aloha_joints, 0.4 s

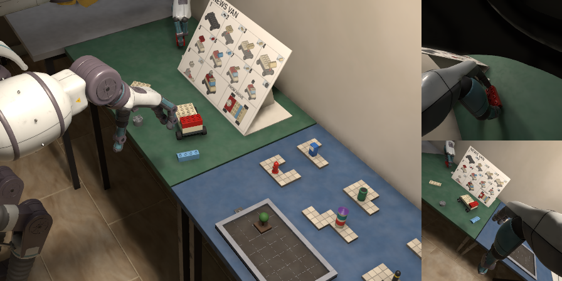R joints 105 140 -57 138 112 -53 4, 343 -532 245, 0 0 -100, 100 0 0, 119, tips 21 -14 152, 30 130 154, 6 130 155. L joints 119 11 -77 39 113 -97 -95, 896 18 41, 0 1 -100, 58 82 1, 36, tips 21 -19 153, 21 -97 155, 9 -55 80. Torso joints 284. Camera -180 -1359 1103, 49 55 -67, 75 -66 2
[2.076, 0.193, -1.351, 0.685, 1.977, -1.685, -1.662, 0.30, 0.021, -0.019, 0.153, 0.021, -0.097, 0.155, 0.009, -0.055, 0.080, 1.826, 2.439, -1.001, 2.412, 1.956, -0.921, 0.067, 1.00, 0.021, -0.014, 0.152, 0.030, 0.130, 0.154, 0.006, 0.130, 0.155, 0.284]

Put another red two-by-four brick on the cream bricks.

[2.049, 0.433, -1.336, 1.198, 1.985, -1.477, -1.246, 0.18, 0.022, -0.041, 0.149, 0.024, -0.075, 0.151, 0.009, -0.056, 0.079, 1.825, 2.439, -1.003, 2.412, 1.954, -0.920, 0.067, 1.00, 0.021, -0.014, 0.152, 0.030, 0.130, 0.154, 0.006, 0.130, 0.155, 0.285]
